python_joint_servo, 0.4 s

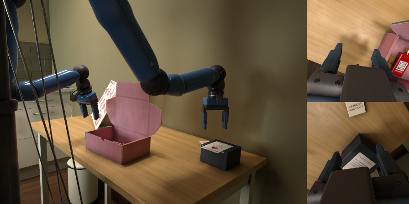R joints 23 29 73 -2 -100 -60, 563 -433 135, 0 -4 -100, 60 -80 3, 80. L joints -16 -13 122 -4 -94 15, 400 143 127, 27 0 -96, 0 -100 0, 67. Torso joints 769. Base. Camera -407 -701 390, 85 51 -16, 52 -85 3
right.servo_j([0.406, 0.499, 1.271, -0.038, -1.753, -1.052])
right.gripper.move(0.080)
left.servo_j([-0.276, -0.220, 2.131, -0.076, -1.645, 0.254])
left.gripper.move(0.067)
torso.move(0.769)
base.move(0.000, 0.000, 0.000)

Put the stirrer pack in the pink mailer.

right.servo_j([0.409, 0.492, 1.287, -0.037, -1.759, -1.055])
left.servo_j([-0.279, -0.227, 2.139, -0.079, -1.645, 0.258])
base.move(0.042, -0.003, 0.075)
